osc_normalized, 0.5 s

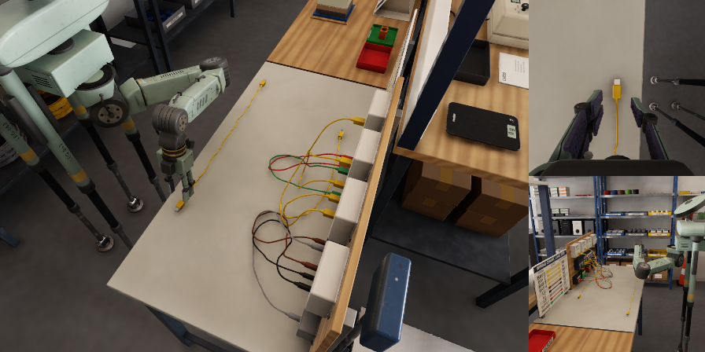R 524 -114 863, 0 -21 -98, -100 0 0, 46. Base. Camera 974 -536 1664, -23 56 -79, 92 38 0

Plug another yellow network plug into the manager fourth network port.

[0.005, -0.004, -0.125, 0.000, 0.000, -0.014, 0.58, 0.000, 0.000, 0.000]
